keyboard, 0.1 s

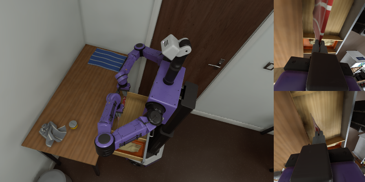R 60 1106 724, 21 98 -5, 95 -22 -22, 2. L 19 1108 537, 21 98 -4, 95 -21 -21, 8. Base. Camera 1365, 11 82 56, 99 -14 0

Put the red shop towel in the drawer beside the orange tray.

R> f2 x2 L> f2 x3
